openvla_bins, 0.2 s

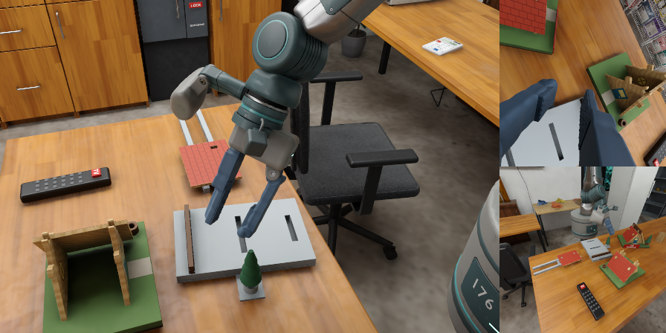R -45 70 641, -39 89 23, -88 -44 18, 36. Base. Camera 608, 0 -78 -63

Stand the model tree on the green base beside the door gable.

143 134 126 145 134 115 102 128 128 128
